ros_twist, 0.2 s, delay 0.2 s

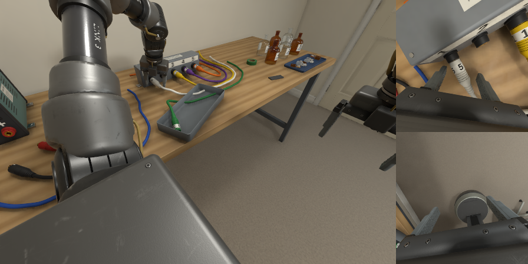R 518 40 951, 0 0 -100, 0 -100 0, 110. L 384 751 855, 1 29 -96, 74 -65 -19, 70. Camera 101 65 1226, 44 57 -70, 79 -62 0

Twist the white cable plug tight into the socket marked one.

right_twist: {linear: {x: 0.000, y: 0.000, z: 0.000}, angular: {x: 0.00, y: 0.00, z: 0.00}}
right_gripper: {position: 0.110}
left_twist: {linear: {x: -0.001, y: 0.000, z: -0.003}, angular: {x: -0.01, y: -0.12, z: -0.21}}
left_gripper: {position: 0.070}
